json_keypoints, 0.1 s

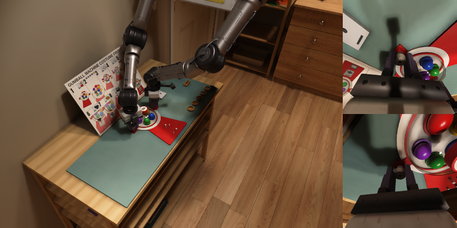R 494 -133 51, 0 0 -100, -90 44 0, 25. L 300 -132 49, 0 0 -100, 83 55 0, 25. Base. Camera 1185 494 999, -62 -37 -69, -51 86 0
{"right": {"points": [493.8, -132.8, 170.8, 514.2, -142.6, 50.8, 473.5, -122.6, 50.8]}, "left": {"points": [299.5, -132.4, 169.3, 318.7, -119.9, 49.4, 281.5, -144.6, 49.2]}, "base": [0.0, 0.0, 0.000]}

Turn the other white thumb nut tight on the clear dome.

{"right": {"points": [494.6, -132.5, 170.8, 523.4, -140.5, 50.8, 465.9, -123.9, 50.8]}, "left": {"points": [298.2, -132.1, 170.3, 320.2, -111.2, 50.4, 277.3, -152.7, 50.2]}, "base": [0.1, 0.0, 0.000]}
